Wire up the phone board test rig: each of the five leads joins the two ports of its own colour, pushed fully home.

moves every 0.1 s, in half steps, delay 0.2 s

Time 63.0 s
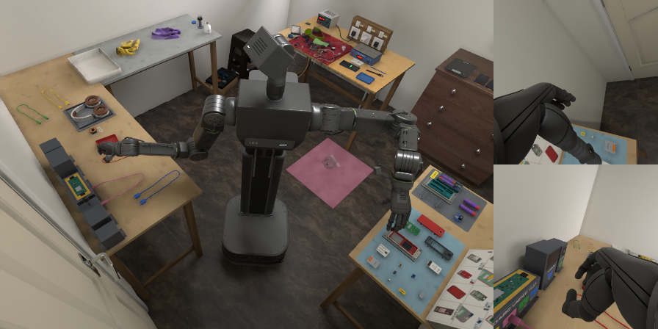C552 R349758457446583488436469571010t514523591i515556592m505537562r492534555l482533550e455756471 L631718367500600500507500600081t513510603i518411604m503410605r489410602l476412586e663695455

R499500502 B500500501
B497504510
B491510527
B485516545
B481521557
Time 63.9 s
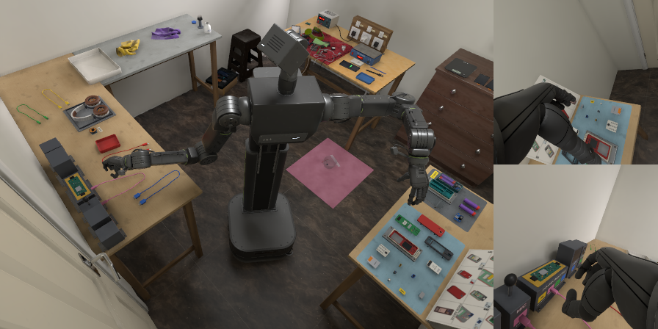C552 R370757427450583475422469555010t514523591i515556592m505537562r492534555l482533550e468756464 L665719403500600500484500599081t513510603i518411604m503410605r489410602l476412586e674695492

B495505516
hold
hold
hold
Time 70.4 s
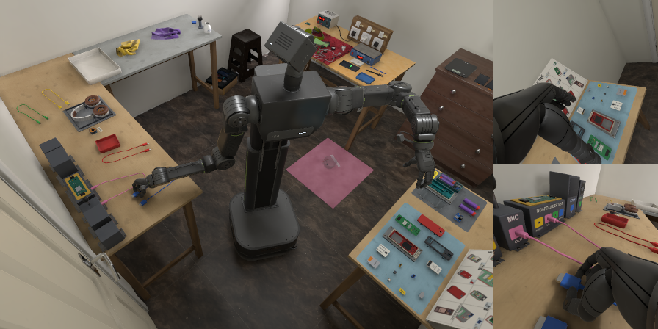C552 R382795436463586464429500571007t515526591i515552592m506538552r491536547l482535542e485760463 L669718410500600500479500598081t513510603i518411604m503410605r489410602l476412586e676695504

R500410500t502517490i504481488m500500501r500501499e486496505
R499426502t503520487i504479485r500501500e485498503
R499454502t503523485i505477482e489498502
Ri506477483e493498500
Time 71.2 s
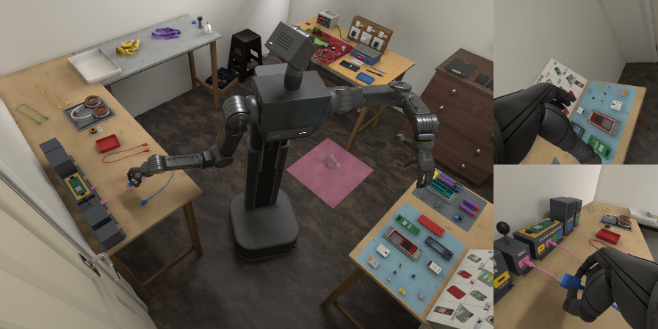C552 R382779436464586464429500571007t515525591i516552592m506538551r491537546l482536542e483759464 L669718410500600500479500598081t513510603i518411604m503410605r489410602l476412586e676695504

R500500500
R498500499
hold
hold
hold
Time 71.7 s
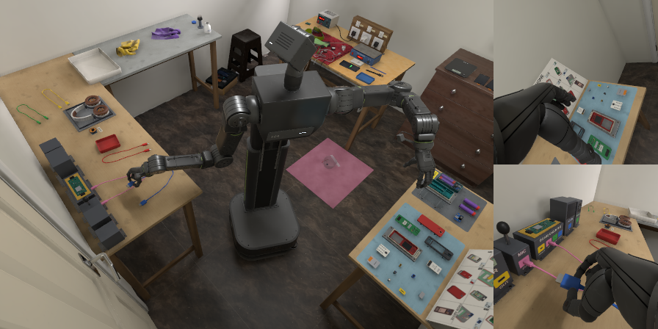C552 R382779436463586464429500571007t514525590i516552592m506538552r492536546l482536542e483759464 L669718410500600500479500598081t513510603i518411604m503410605r489410602l476412586e676695504

hold
B495496500
B486488500
B475480500
B466473500
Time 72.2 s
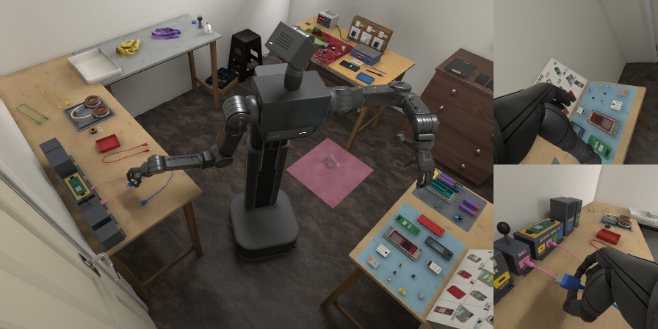C552 R381779436463586464429499571008t514525590i516552592m506538553r492536546l482536542e480759466 L669719410500600501479499598081t513510603i518411604m503410605r489410602l476412586e673695506

Rt503514493r500500501l500499501 B459467500
B454462500
B451460500
B450459500
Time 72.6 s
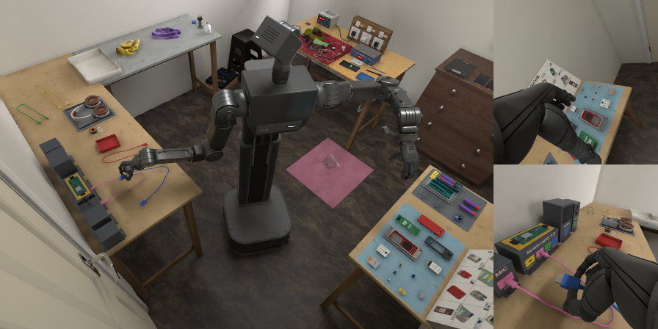C552 R363779451463586464429500571008t515525590i516552592m506538553r492536547l481535543e463759480 L650718425500600500479500598081t513510603i518411604m503410605r489410602l476412586e656695519

B452461500
B456464500
B462469500
B470476500
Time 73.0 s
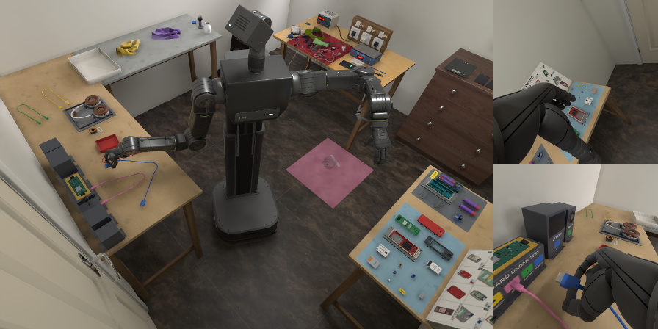C552 R342779468464586463429500571008t516525590i516552592m506538553r492536547l481535543e443759496 L629718442500600500479500598081t513510603i518411604m503410605r489410602l476412586e636695536

B479483500
B489491500
hold
hold
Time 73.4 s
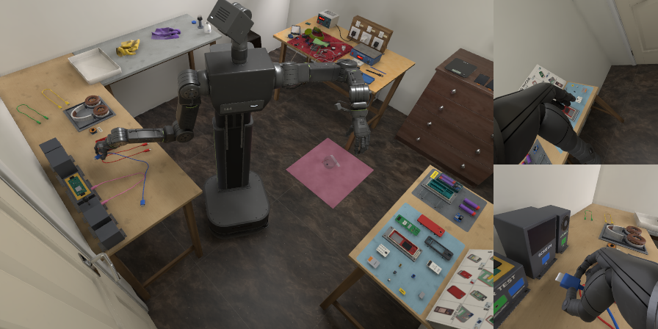C552 R331779476464586463429500571008t516525590i516552592m506538553r492536547l481535543e433759504 L619718451500600500479500598081t513510603i518411604m503410605r489410602l476412586e626695544

hold
hold
hold
hold
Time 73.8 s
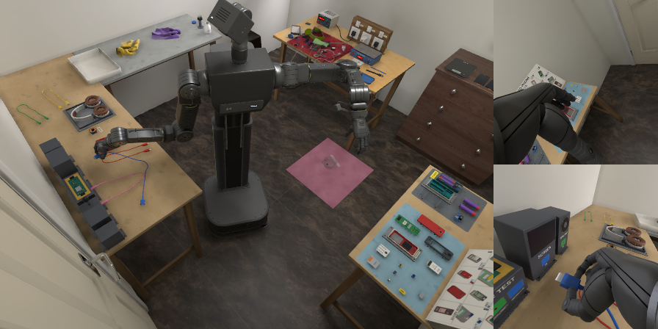C552 R333779475463586464429500571008t516525590i516552592m506538553r492536547l481535543e433759504 L620719449500600500479500598081t513510603i518411604m503410605r489410602l476412586e626695544

hold
hold
hold
hold
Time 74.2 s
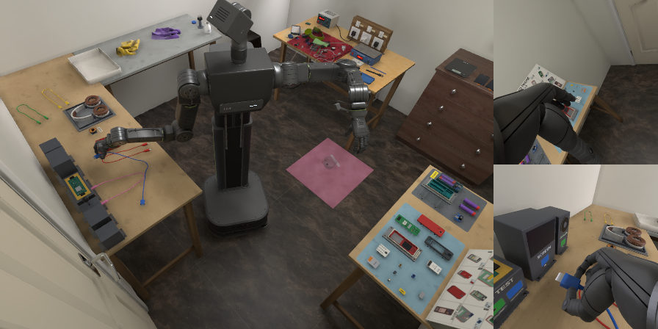C552 R332779476463586464429500571008t516525590i516552592m506538553r492536547l481535543e433759504 L620718450500600500479500598081t513510603i518411604m503410605r489410602l476412586e626695544

hold
hold
R476512509501502498500
R449528517502504497500
R424548527505508494500
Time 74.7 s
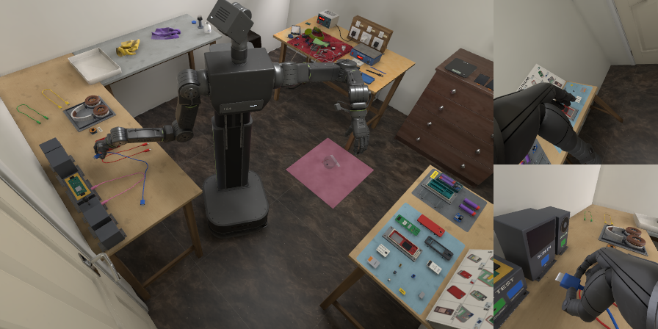C552 R332779476464586464429500571008t516525590i516552592m506538553r492536547l481535543e432759504 L620718450500600500479500598081t513510603i518411604m503410605r489410602l476412586e626695544

R411564531507510490500t502517491i503483489
R410570519509510492500t503520490i504480487
R415564503508508493500t503522487i505478484
R431550485t503525484i506477482
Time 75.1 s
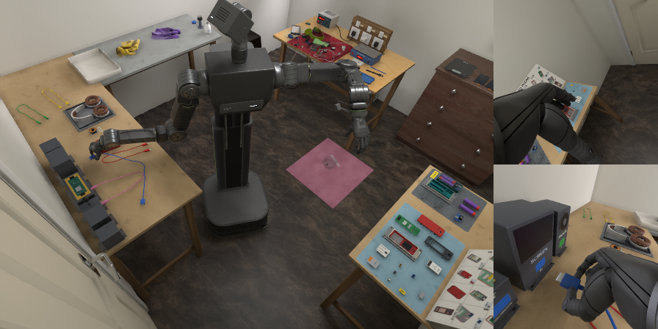C552 R317790481466589469433500574008t516525590i515552592m506538553r492536547l481535543e420755501 L620718450500600500479500598081t513510603i518411604m503410605r489410602l476412586e626695544

R449534478t503527482i507475480
R469518484t503528481i507474478
hold
Rt502526483i506475480
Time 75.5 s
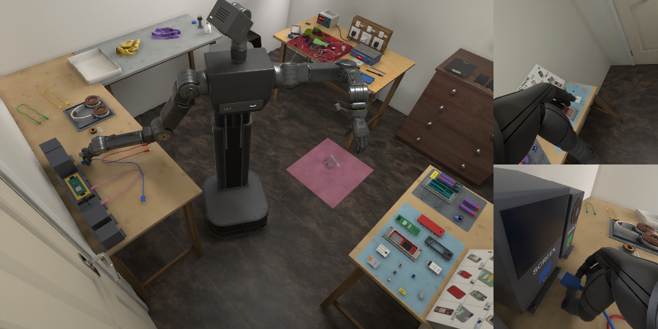C552 R307797478467590471435500576007t517526590i515552592m506538553r492536547l481535543e409749495 L620718450500600500479500598081t513510603i518411604m503410605r489410602l476412586e626695544

Rt501522487i505478484m500500499r500501499l500501499
Rt500517491i504481488m500500498r500501498
Rt500513494i503485492
R500500500m499500500
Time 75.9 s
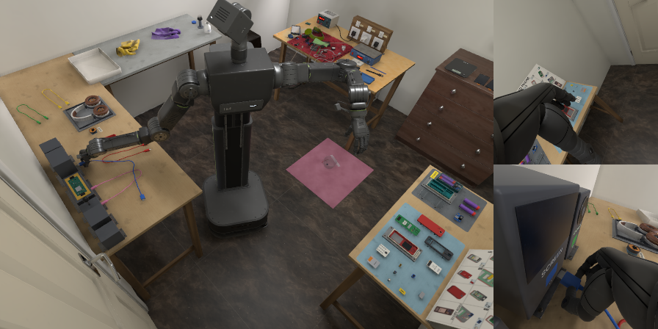C552 R306797478467590471435500576007t517526590i515552592m506538552r492537546l481536542e408748494 L620718450500600500479500598081t513510603i518411604m503410605r489410602l476412586e626695544

R497504498502492501500t500513494m500500501r500500501
R492506494503484502500
R490504493503484502500
R493500492
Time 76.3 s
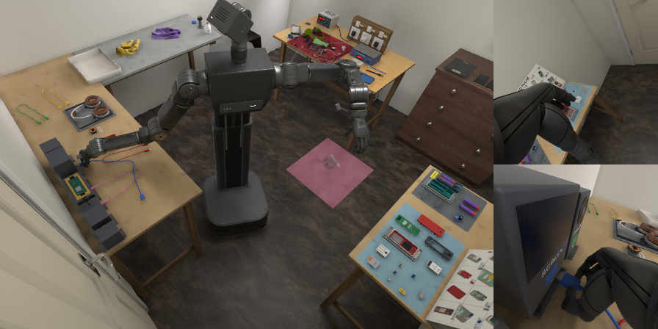C552 R306798477467590471432499573008t516525591i515551592m505538552r492537546l481536542e408748495 L620718450500600500479500598081t513510603i518411604m503410605r489410602l476412586e626695544

R495498494
R496498495
R495500496
R495502496t501515493i503485490l501499501
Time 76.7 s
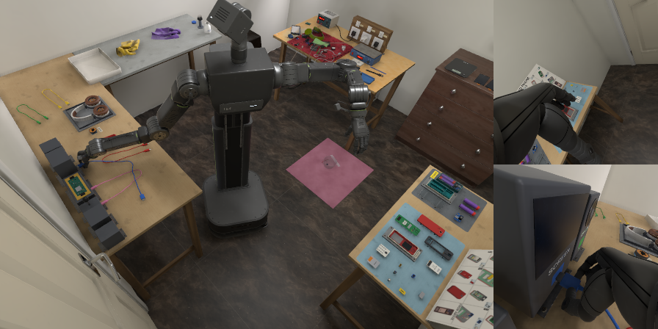C552 R305798476468590470429498570008t516525591i515551592m506538552r492537547l481536542e407747495 L620718450500600500479500598081t513510603i518411604m503410605r489410602l476412586e626695544

Rt502518491i504482488m500499501
R494502498t502521488i504480485
R491500498t503524486i505478483
R490498500t504526483i506476480
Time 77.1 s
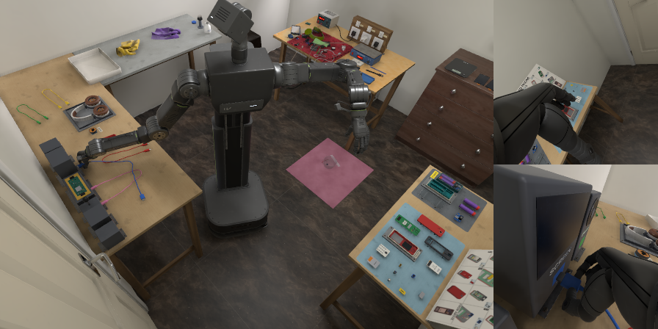C552 R304799476468590470429498570007t515525590i515551592m506538553r492537547l482535543e406747495 L620718450500600500479500598081t513510603i518411604m503410605r489410602l476412586e626695544

R490496497t505528481i507474478
R491496496
R493496492
R496496492i507474478
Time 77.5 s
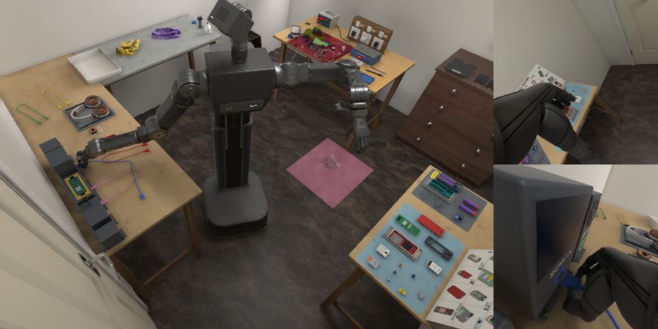C552 R303798476468590470429498570006t515526590i515551591m506537553r492537547l482535543e405746494 L620718450500600500479500598081t513510603i518411604m503410605r489410602l476412586e626695544

R496496492
hold
hold
R493494490
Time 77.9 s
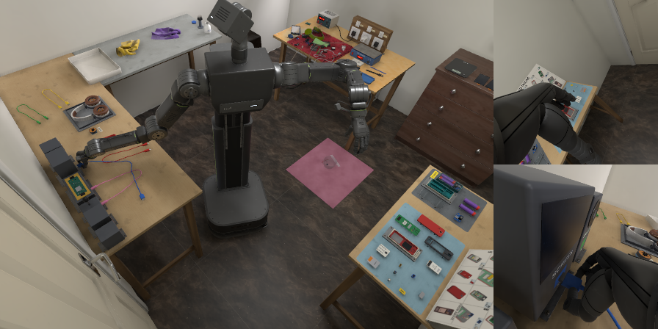C552 R303798475468590470429498570006t514526590i515552592m506537553r492537547l482535543e405746494 L620718450500600500479500598081t513510603i518411604m503410605r489410602l476412586e626695544

R492492484
R488492483
R485494484
R485496484
R487498480
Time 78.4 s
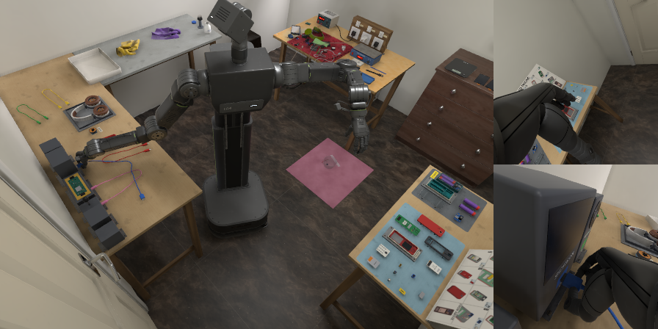C552 R303797474468590470429498570006t514527590i515553591m506537553r492537547l482535543e404745493 L620718450500600500479500598081t513510603i518411604m503410605r489410602l476412586e626695544

Rt506526482
R488498486
hold
hold
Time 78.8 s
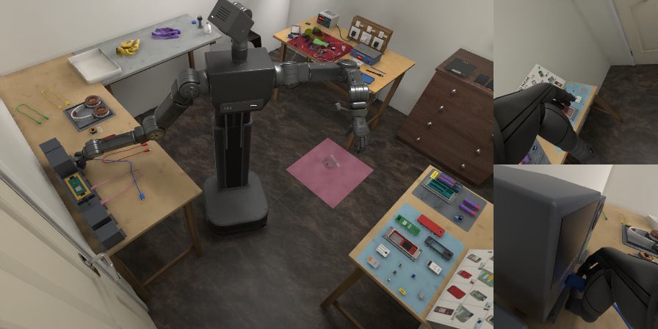C552 R302797473468590470429498570005t512528589i515553591m506537553r492537547l482535543e403745492 L620718450500600500480500598081t513510603i518411604m503410605r489410602l476412586e626695544

R491498488
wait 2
R496498492t504514492i504483491
R500498497t500499500i500499500
R500500500i500501500
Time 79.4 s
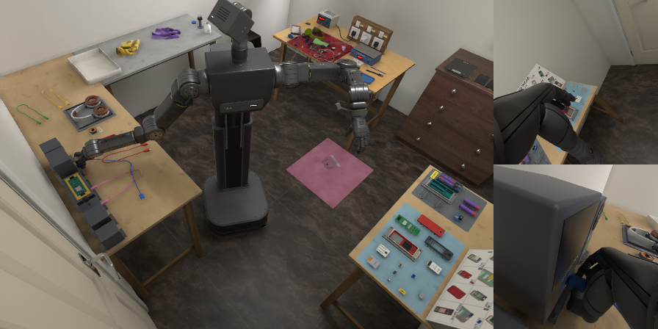C552 R302797473468590470429498570005t511528589i515553591m506537553r492537547l482535543e403745492 L620718450500600500479500598081t513510603i518411604m503410605r489410602l476412586e626695544

R502500501t500498500i500501500
Rt500498500i500500499
Rt500497500i500501499
Rt500496500i500502499
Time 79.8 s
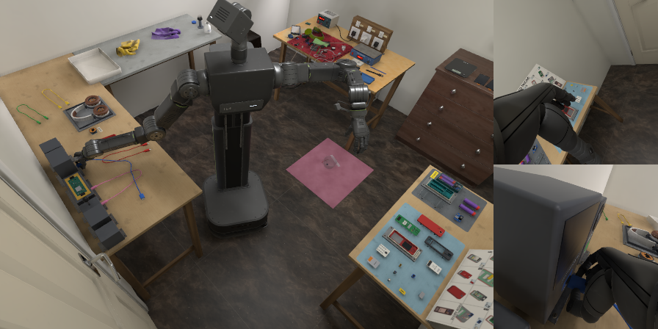C552 R302797473468590470429498570008t511526589i514556592m506537553r492537547l482535543e404745493 L620718450500600500479500598081t513510603i518411604m503410605r489410602l476412586e626695544

R503500502i500503500
R505500506499502502500t501498500i500501500m500499503r500499502l500499502
R510500510497504500500t502499501m500499506
R512498514497506500500t503499501m500499506r500498505l500500504
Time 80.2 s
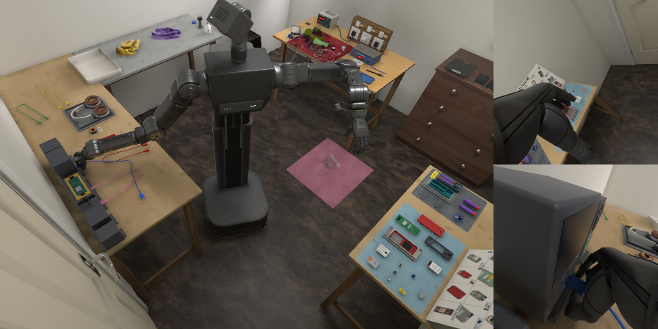C552 R303797474468590470429498570014t511522589i514559591m506537554r492536547l482535543e405746493 L620718450500600500479500598081t513510603i518411604m503410605r489410602l476412586e626695544

R513498515497508500500m500500505r500499503l500500503
R513500515497508500500m500500504r500498503
R513500512497506500500r500498503l500500501
R508500509498504499500l500500501
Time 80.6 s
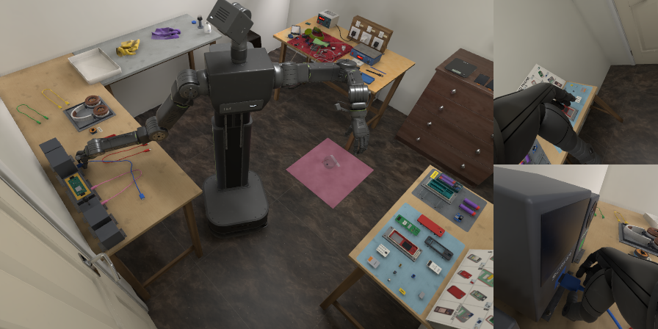C552 R304797476466589470432499573014t513521590i514558591m506536560r492535551l482534547e407748494 L620718450500600500479500598081t513510603i518411604m503410605r489410602l476412586e626695544

Rr500500503l501499503
hold
hold
Rt501504501i500495501
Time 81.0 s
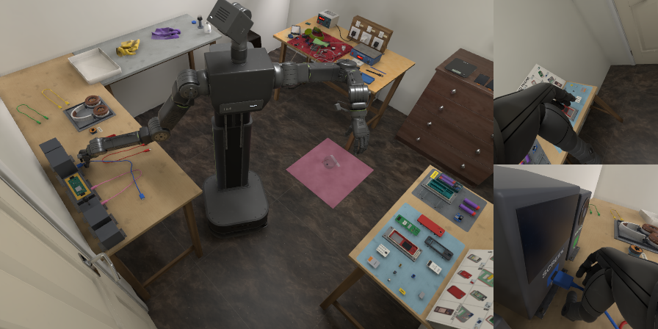C552 R306797477466589470433500574014t514521590i514558591m506536562r492533555l482533549e408749495 L620718450500600500479500598081t513510603i518411604m503410605r489410602l476412586e626695544

hold
R502500501t501504500i501495500
Ri501494500
Rt500502500i501494500
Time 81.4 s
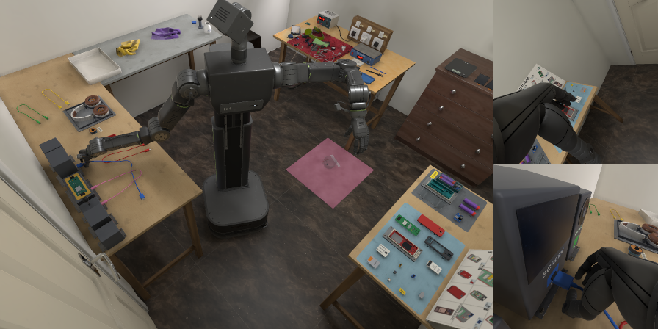C552 R306797477466589470433500575007t515525590i515553592m506536562r492533556l482533550e408749495 L620718450500600500479500598081t513510603i518411604m503410605r489410602l476412586e626695544

Rt500502500i501495500
Rt500498500i500499499
Rt500503498i500495497m500500499r500501499l500500499
Rt501507496i502492494m500500497r500500497l500500498
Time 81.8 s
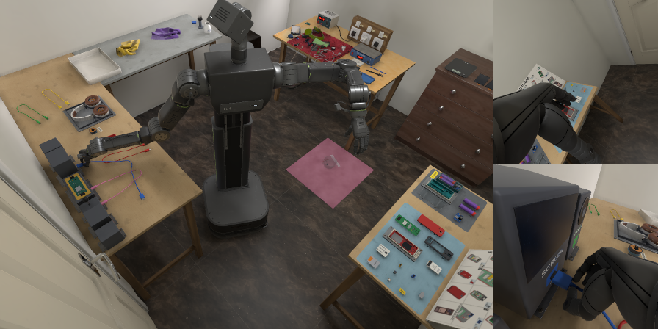C552 R306797477466589470433500575004t515526590i515549592m506536562r492533556l482533550e409749495 L620718450500600500479500598081t513510603i518411604m503410605r489410602l476412586e626695544

Rt501512494i502488492
Rt502513494i503486492m500500497r500500497l501500498
Rt501513494m500500497l501500498
Rt501511495i501489494r500500498
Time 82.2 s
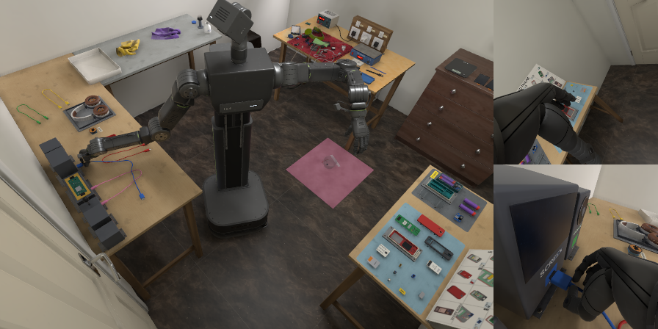C552 R306797478466589470433500575000t515530589i517544590m506536558r492534552l483533547e409749495 L620718450500600500479500598081t513510603i518411604m503410605r489410602l476412586e626695544

Rt502513494i503488493m500500497r500500498l500500498
R498500499r500500498
Rt502514493i503487492m500500497r500500498l500500498
Ri503486491m500501498r500500498
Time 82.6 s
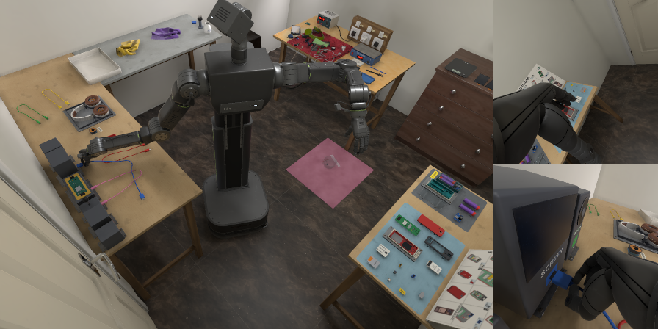C552 R306797478466589470433500575000t515530590i516544591m506536555r492533550l482533545e409749495 L620718450500600500479500598081t513510603i518411604m503410605r489410602l476412586e626695544

hold
hold
Rt502515492i503485490m500501499r499501499l500501499
R496500495
R493500492
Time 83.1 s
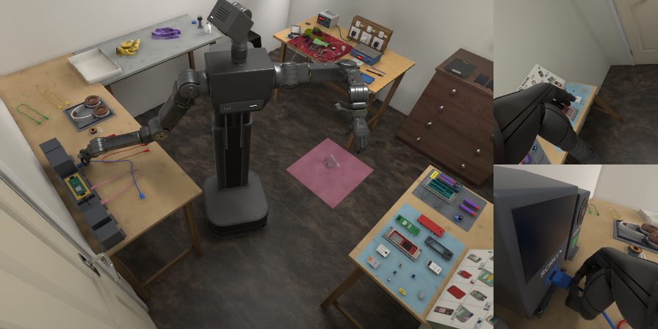C552 R306797478466589470433500575000t514530590i516543592m506537553r492534548l482533544e409749495 L620718450500600500479500598081t513510603i518411604m503410605r489410602l476412586e626695544

R493500490
R490500487
R486498485t503515491i504485488r500501499l500501499
R486498482
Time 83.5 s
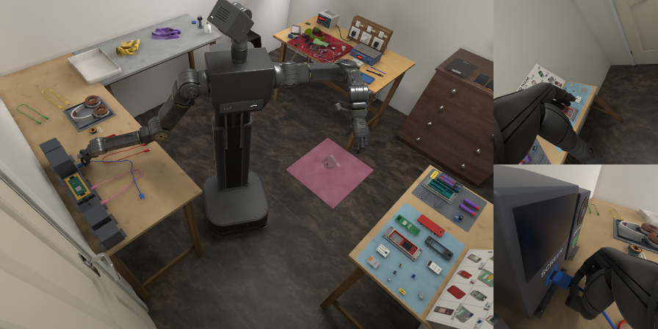C552 R306797477466589470434500575000t514531590i516544592m506538552r491534548l482534543e408748494 L620718450500600500480500598081t513510603i518411604m503410605r489410602l476412586e626695544

R485500481
R484500478
R485502481
hold
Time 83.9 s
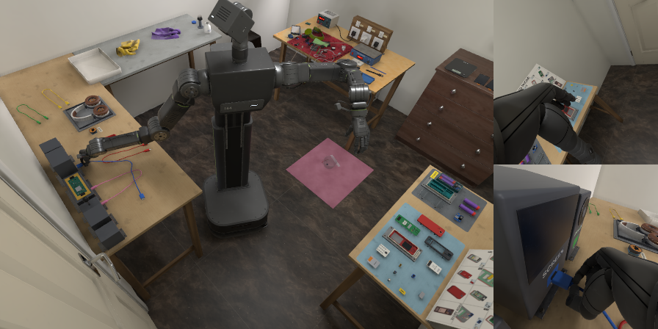C552 R305797477466589470434500575000t514531590i516544592m506538552r491535547l482535542e407747493 L620718450500600500480500598081t513510603i518411604m503410605r489410602l476412586e626695544

hold
hold
hold
R493500490t503512493i503487491m500500501r500501501l500500501
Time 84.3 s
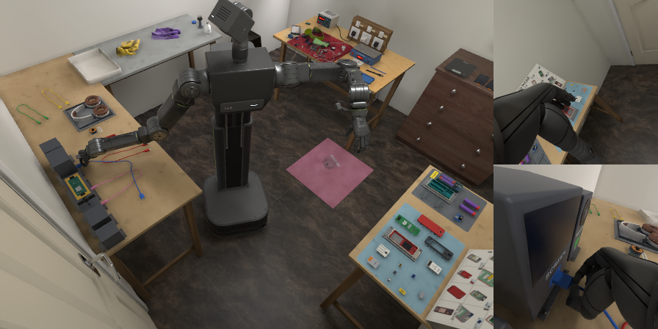C552 R305797477466589470434500575000t514532590i516544592m506538552r491535547l482535542e407747493 L620718451500600500480500598081t513510603i518411604m503410605r489410602l476412586e626695544

R500500497t502503498i501498497m500499504r500500501
R503500500t501491500i499511499m500497507r500499504l501498504
R503500502t500487502i498516500m500499505r500498507l501498506
R505500504t500486503i498516501m499500505
R505500506t499492500i498511500m499501504r500500504
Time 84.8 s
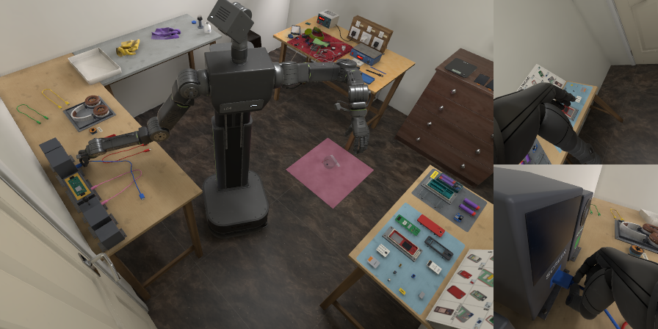C552 R305797476466589470433500574007t514525590i515553591m506536558r492534551l482533547e408748494 L620718450500600500479500598081t513510603i518411604m503410605r489410602l476412586e626695544

Rt500498499i500502500l500500502
R504496505
R514484505i500498500e512508517
R529468505500498500500
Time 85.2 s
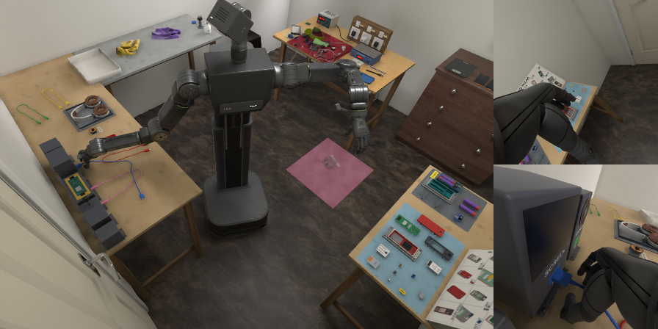C552 R306797477466589470433500574018t514518590i514562591m505537562r492534555l482533550e409749494 L620718450500600500479500598081t513510603i518411604m503410605r489410602l476412586e626695544

R557454498499488502500i500499500
R580448488499476502500
R602452472497460500500
R611460459497446500500
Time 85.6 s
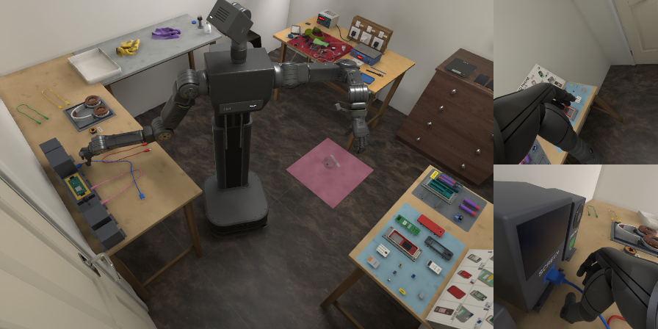C552 R312791477467589468431500572018t514518590i514561591m505537562r492534555l482533550e417753500 L619718450500600500479500598081t513510603i518411604m503410605r489410602l476412586e626695544

R616472450497438500500e576516578
R614482446497436500500e567504581
R611490444497436500500
R606494443496436499500
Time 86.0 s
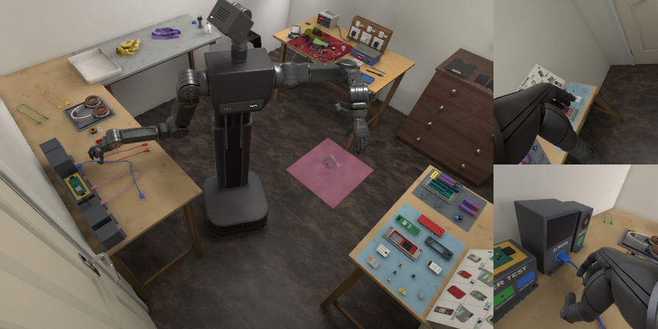C552 R335784468479588458409499543017t514518590i514560591m505537562r492534555l482533550e431757513 L620718450500600500479500598081t513510603i518411604m503410605r489410602l476412586e626695544

R605500442496436499500
R603504440496436499500
R600508441496436499500
R598512441495434496500
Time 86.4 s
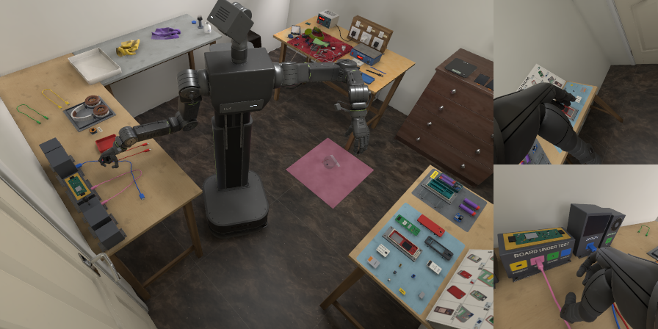C552 R355783458497588452400499505017t514518590i514560591m505537562r492534555l482533550e438755524 L620718450500600500479500598081t513510603i518411604m503410605r489410602l476412586e626695544

R594520443495434496500
R588524444497436498500e464470543
R576530450497442498500e443462542
R564536456497448498500e423452539
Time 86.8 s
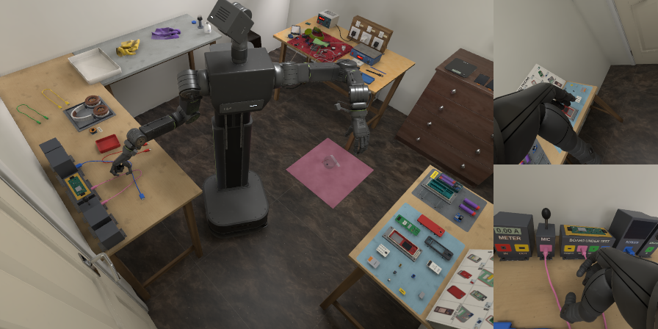C552 R372786447516587453406499466017t514518590i514560591m505537562r492534555l482533550e436751533 L620718450500600500479500598081t513510603i518411604m503410605r489410602l476412586e626695544

R546540470497462498500e424454527
R529542482498474499500
R514530491
hold
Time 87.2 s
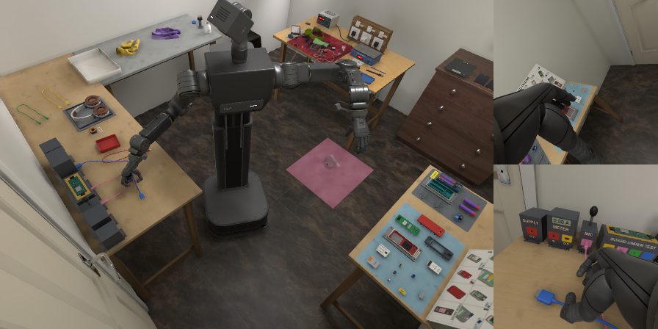C552 R382792441528586457416499445017t514518590i514560591m505537562r492534555l482533550e425744538 L620718450500600500479500598081t513510603i518411604m503410605r489410602l476412586e626695544

hold
hold
hold
R506508489500502500500t500498500i500502500
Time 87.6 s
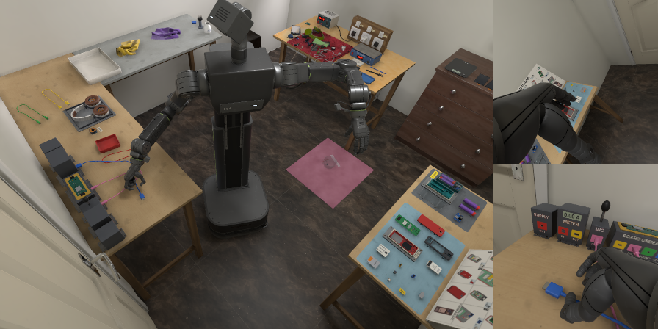C552 R383794440529586458419499442017t514518590i514560591m505537562r492534555l482533550e424744537 L620718450500600500479500598081t513510603i518411604m503410605r489410602l476412586e626695544

R516516479500504500500e509516484
R519528475500506497500e507516480
R518534476500508497500e501512483
R512538484500506500500e492506487
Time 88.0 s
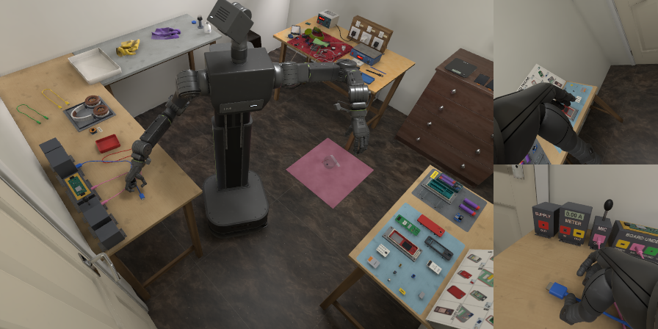C552 R385797438529586457417500443020t514517590i514562591m505537562r492534555l482533550e425746535 L620718450500600500479500598081t513510603i518411604m503410605r489410602l476412586e626695544

R508536489e484500491
R504530495e482496494
R501522498e485494496
Re491496498
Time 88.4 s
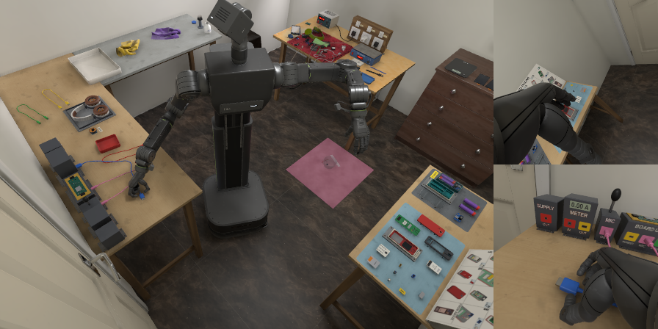C552 R387804435528586457416500446020t514517590i514562591m505537562r492534555l482533550e423746533 L620718450500600500479500598081t513510603i518411604m503410605r489410602l476412586e626695544

R499506502
hold
Rt499500500
hold
Rt500502501i500498501
